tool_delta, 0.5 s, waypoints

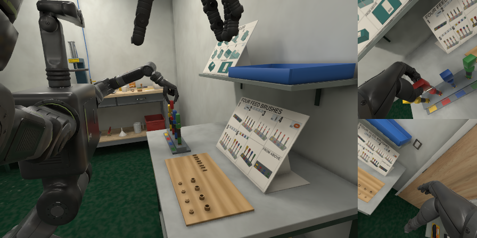R 7 -36 287, 0 100 0, 98 0 21, 96, tips 15 -12 123, 21 106 124, 4 106 125, -13 107 122, -28 104 102. L -58 222 1138, 2 100 0, -98 2 -20, 12, tips 15 -32 124, 24 -59 125, 7 -59 125, -10 -43 56, -22 -42 51. Base. Camera 462, -2 28 96, 100 7 0

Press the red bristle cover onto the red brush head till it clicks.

R500500500500500500500 L494505517508509499489t503471488i497515494m498515493r500500500l501500500 B500500500
